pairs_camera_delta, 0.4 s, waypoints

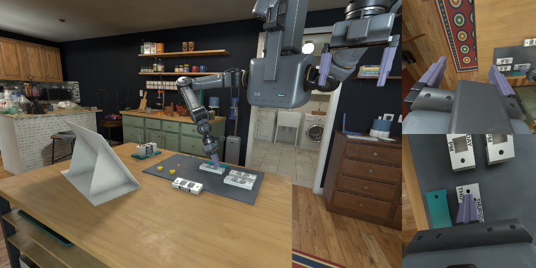R 88 166 993, 33 94 3, -44 19 -88, 0. L 337 -121 415, -5 97 23, -73 -19 66, 94. Base. Camera 432, 5 -97 -23

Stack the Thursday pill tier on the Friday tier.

R: position x=-7 y=+0 z=+4 rotation rx=+2.8 ry=-1.2 rz=+5.4 grip=+40 | L: position x=+0 y=+0 z=+0 | base forward=+0 left=+0 turn_left=+0.0
